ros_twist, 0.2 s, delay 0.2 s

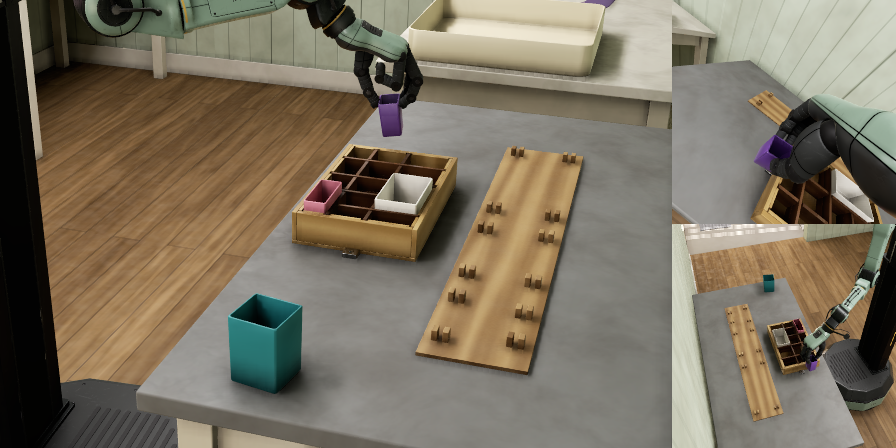R 568 285 137, 14 10 -98, 99 7 15, 33, tips 19 29 149, 31 81 150, 8 81 150, -14 51 68. Base. Camera 838 -1557 748, -18 89 -42, 98 20 2

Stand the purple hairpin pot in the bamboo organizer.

twist: {linear: {x: -0.059, y: -0.108, z: -0.008}, angular: {x: -0.13, y: 0.19, z: -0.24}}
gripper: {position: 0.018}
thumb: {thumb_x: 0.000, thumb_y: 0.000, thumb_z: 0.000}
index: {index_x: 0.000, index_y: 0.000, index_z: 0.000}
middle: {middle_x: 0.000, middle_y: 0.000, middle_z: 0.000}
ring: {ring_x: 0.000, ring_y: 0.000, ring_z: 0.000}
cmd_vel: {linear: {x: 0.000, y: 0.000}, angular: {z: 0.00}}
